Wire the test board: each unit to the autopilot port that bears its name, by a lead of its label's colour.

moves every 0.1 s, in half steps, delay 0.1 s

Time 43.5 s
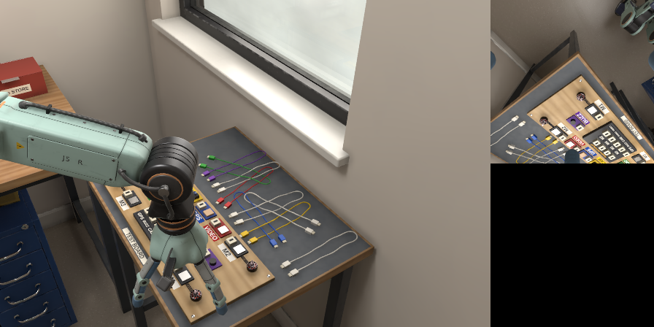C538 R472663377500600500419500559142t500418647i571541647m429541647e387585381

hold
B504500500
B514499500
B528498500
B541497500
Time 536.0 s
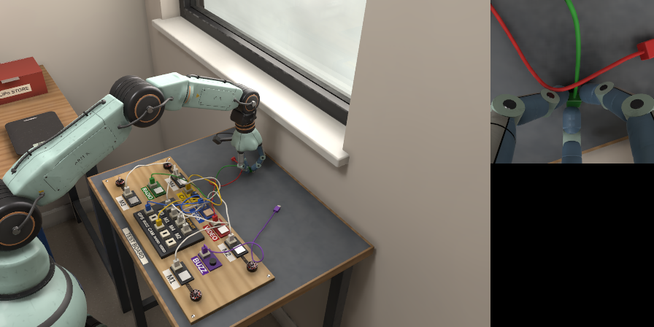C538 R503727539507600500548496587013t500488646i514509647m487507646e435636487

R525494441500516500500
R520490439500516500500
R513488437500516500500
R507482440500516500500
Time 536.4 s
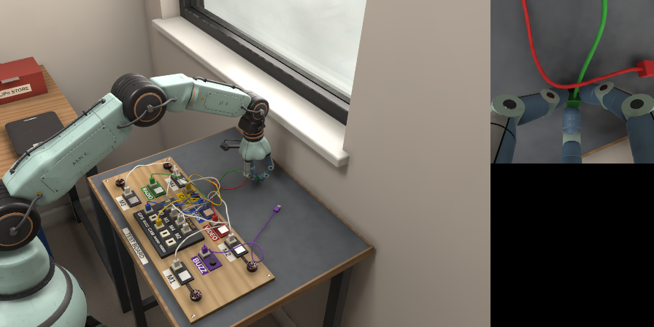C538 R508725526507600500559496581013t500488646i514509647m487507646e438631481

R503480441498516501500
R501480446498516501500
R498480456500512500500
R499486468500508500500
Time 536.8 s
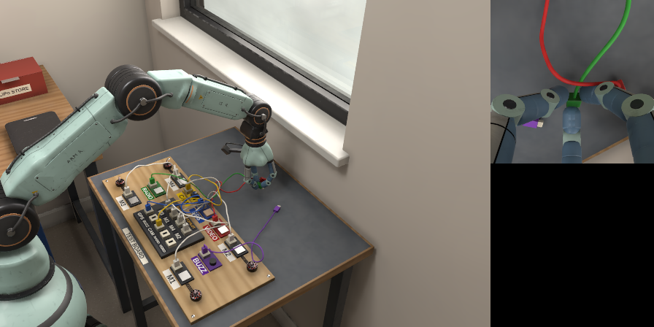C538 R509721514507600499568496573013t500488646i514509647m487507646e437623475

R497492482498506501500
R499496492
hold
hold
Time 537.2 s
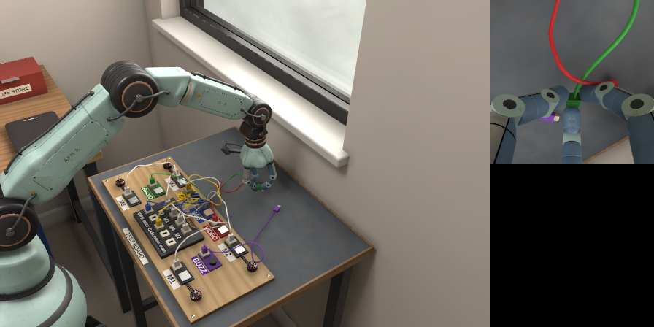C538 R509719510507600498571497571013t500488646i514509647m487507646e436620473

hold
R502504499500502500500
R504512499501504502500
R504520494501508502500
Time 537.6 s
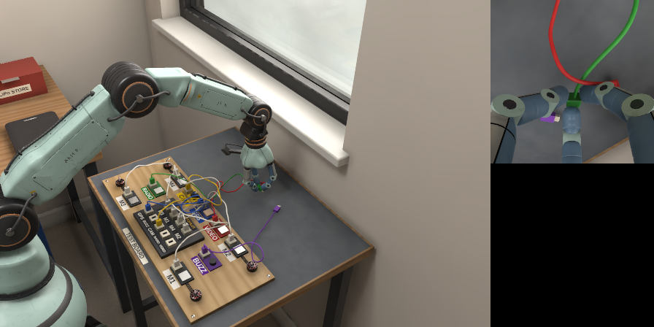C538 R509720510507600498571497570013t500488646i514509647m487507646e436620473

R507526489501512502500
R506528483501514502500
R507526480501514502500
R505520479501512502500
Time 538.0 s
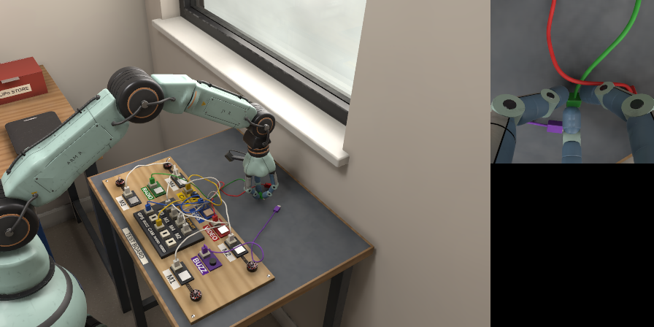C538 R510726507505600498577498563013t500488646i514509647m487507646e439623472

R502514478503510501500
R501508480503506501500
R500504487501504502500
Rt500509496i488493494m509495496
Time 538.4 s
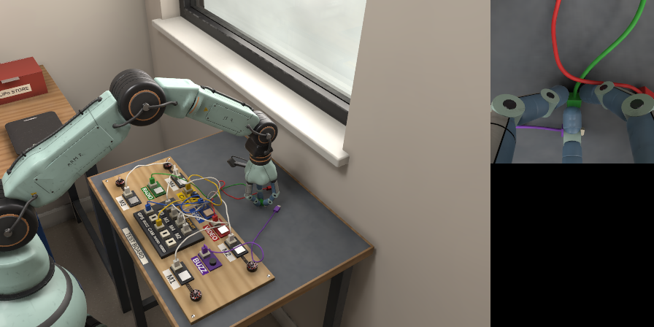C538 R511728503503600499581498558013t500487647i514508647m488507645e440623470

Rt500510495i486492493m510494495
Rt500511495i485491492m512493494
hold
hold
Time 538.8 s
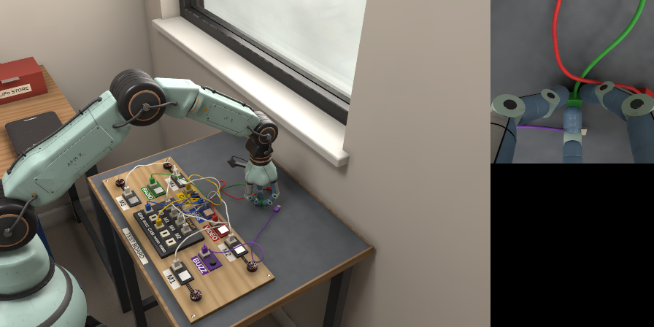C538 R511728503503600499582498558012t500488646i514508647m488507645e440623470

Rt500511494
hold
hold
hold
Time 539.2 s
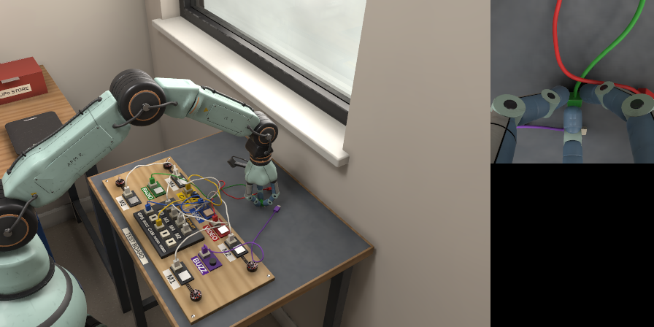C538 R511728503503600499582498558012t500488646i514509647m488507645e440623470

hold
hold
hold
R496506501t500510495
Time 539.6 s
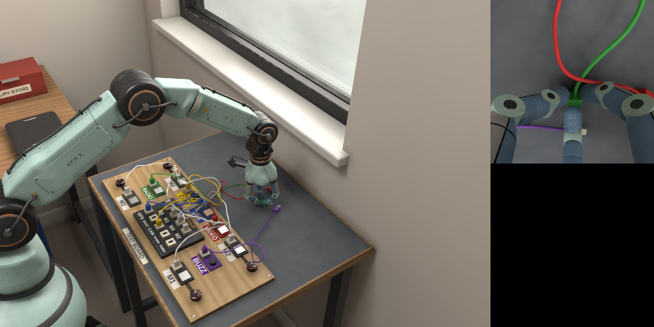C538 R511728503503600499582498558012t500488646i514509647m488507645e440623470

R493510503t500506497i489493494m507495496
R493510503t500498499i497498498m500499499
R494508502t500494500i502500499m496502501
R500498500t500494500i502501499m496502502
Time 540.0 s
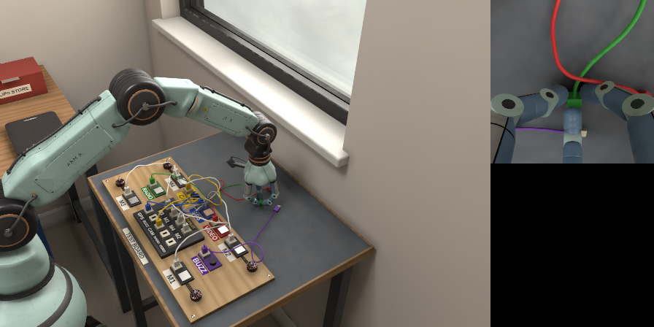C538 R510729503504600499582498558014t500486646i515509647m488507644e440623470

R506484498m495503503
R509470496
R509466495m499500500
R506478498m501500499
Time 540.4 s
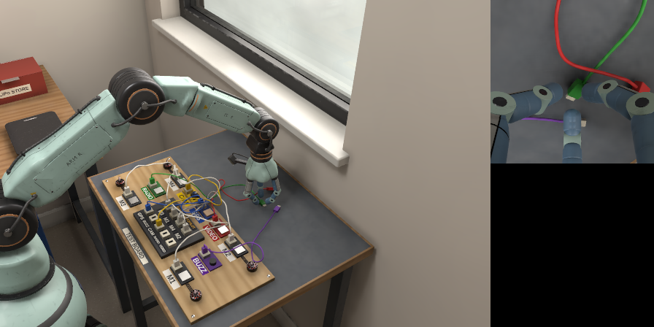C538 R511724502503600499582498558022t500481646i516509646m483510647e440622470

hold
hold
hold
hold
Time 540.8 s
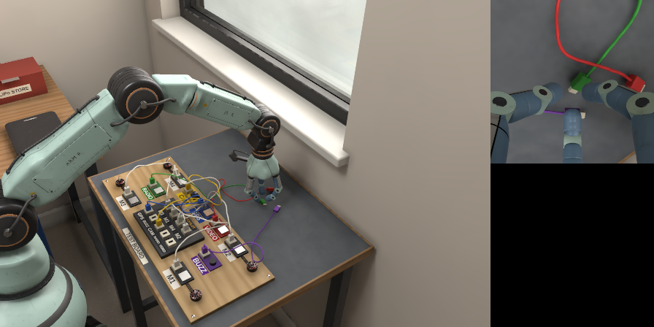C538 R512722502503600499582498558022t500481646i516510646m484510646e440621469

R505494507500494500500
R509486514500484500500
R511488517501468502500
R509494518501454504500
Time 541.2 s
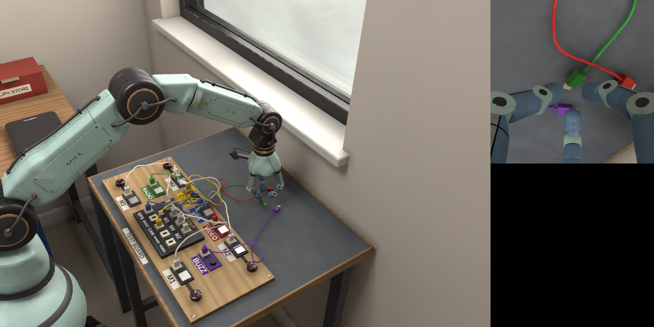C538 R513721504503600499576498565022t500481646i516510646m484510646e440622470

R511496519500450504500
R512498521499448503500
R512500521501448502500
R511500519500448500500
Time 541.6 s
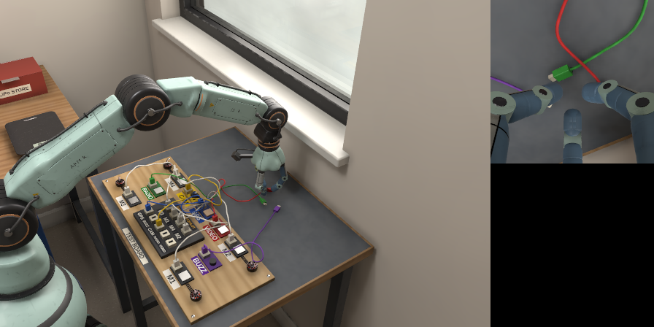C538 R515720509500600500546500589022t500481646i516510646m484510646e442627471

R511500519501450497500
R510502522501448497500
R510504520502448495500
R511504519504450494500
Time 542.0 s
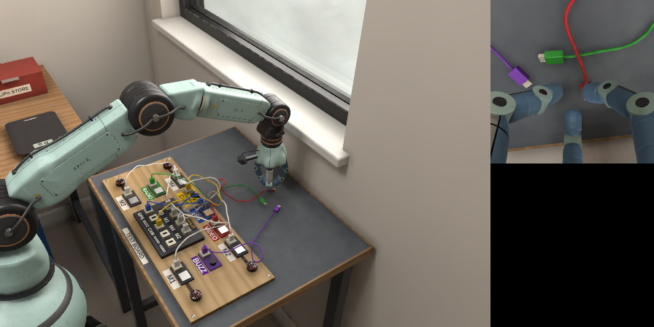C538 R518720513502600501508499600022t500481646i516510646m484510646e444632473

R511506517504450494500
R510508515504454494500
R508512514504470494500
R506514511503486497500
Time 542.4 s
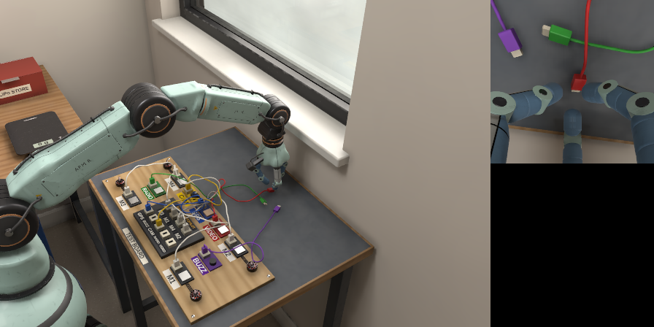C538 R520722517505600505473497596022t500481646i516510646m484510646e444634474

R502510506
hold
R501500502500500500500
hold
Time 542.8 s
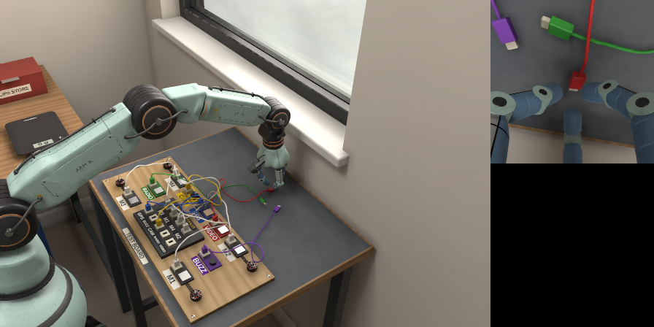C538 R521723518506600506469496595022t500481646i516510646m484510646e444635474

hold
R497502499502504499500
R494502496505508496500
R493502494507514491500
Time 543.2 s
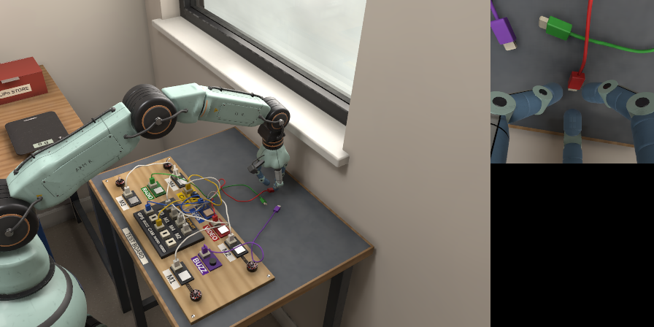C538 R520724518506600507471495596022t500481646i516510646m484510646e444635474

R491504493510520488500
R489508493512524487500
R490510495512522487500
R494514496508518488500
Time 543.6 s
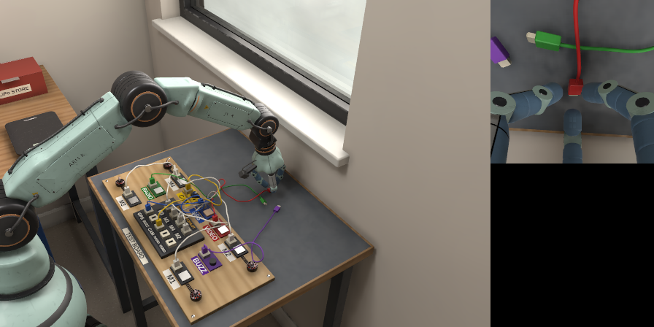C538 R519725517517598513485489598022t500481646i516510646m484510646e440625472

R497516499505514492500
R501514502
R501512502
R500508500
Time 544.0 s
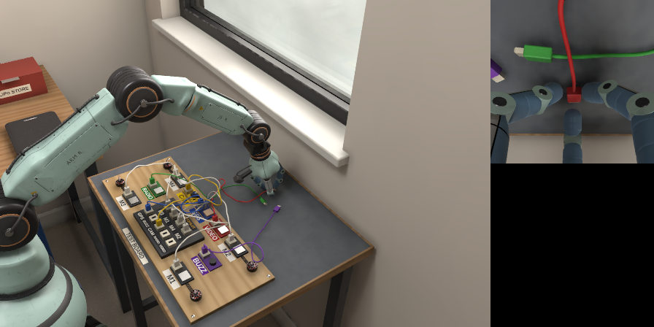C538 R518728517523596515493486599022t500481646i516510646m484510646e438623472

hold
hold
R502502499
R501504497
hold
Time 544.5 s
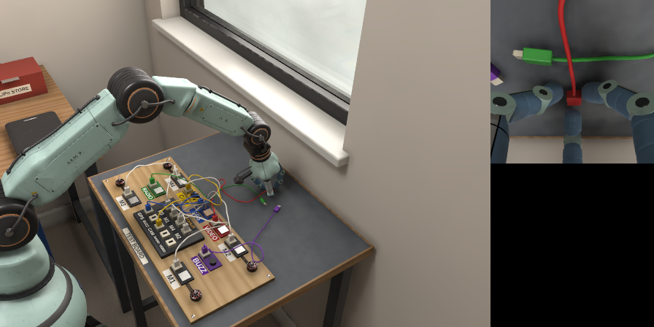C538 R518729517523596515492486599021t500482646i516510646m484510646e439623472

hold
R501502502t500501500i497498499m503498499
R503502501t500505498i493496497m507495497
Rt500509496i489493494m511493494
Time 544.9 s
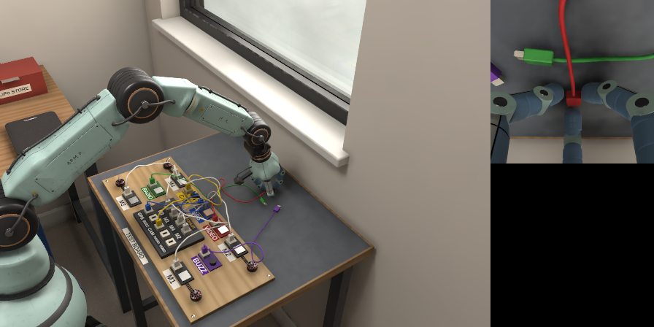C538 R519729517523596515492487599018t500483646i515509646m486509646e439623472

Ri490494495
R500494500t500505498i493495497m506497497
R500486500i494495497
R500478500t500505498
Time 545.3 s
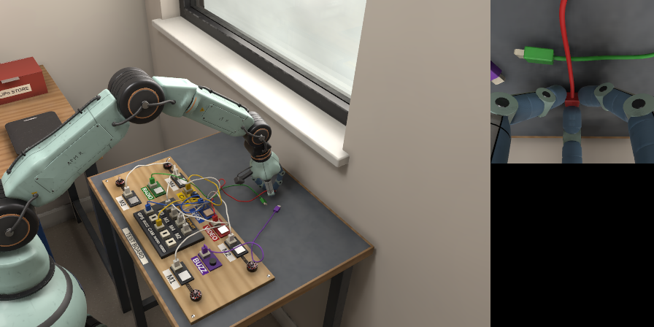C538 R519728517523596515492486599012t500485645i512508645m489506644e439623472

R500474500t500506498m507497497
R500476500
R500484500i493494496
R500492500t500506497m507496496
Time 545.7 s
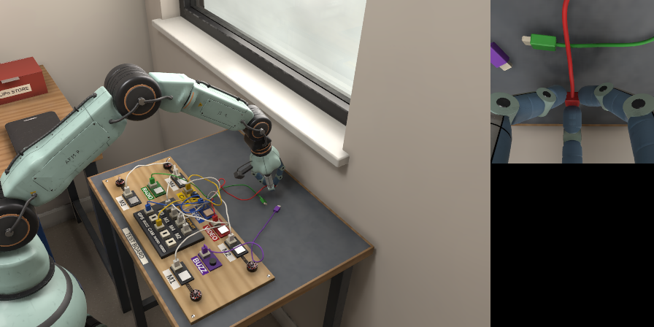C538 R519723517523596515492486599012t500485645i512508645m489506645e438621472

hold
hold
hold
R496486506t500507497i492493495m509495495
